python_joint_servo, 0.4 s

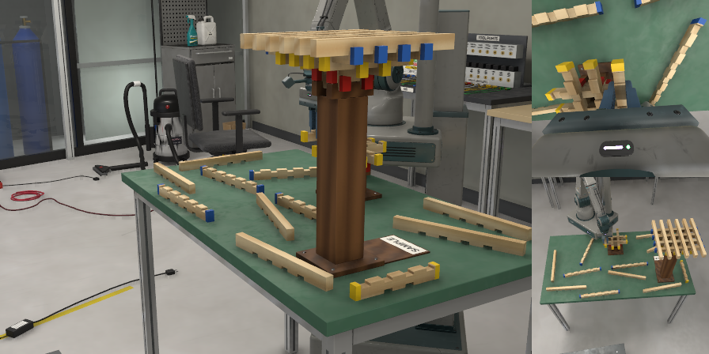R joints -63 17 5 127 -3 36 28, 203 356 947, 0 0 -100, 68 -73 0, 17. Torso joints 529. Base. Camera -80 2083 1293, 23 -94 -26, -97 -24 -1
arm.servo_j([-1.104, 0.299, 0.094, 2.218, -0.044, 0.623, 0.483])
arm.gripper.move(0.017)
torso.move(0.529)
base.move(0.000, 0.000, 0.000)

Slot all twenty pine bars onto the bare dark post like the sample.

arm.servo_j([-1.111, 0.316, 0.094, 2.228, -0.047, 0.597, 0.493])
arm.gripper.move(0.000)
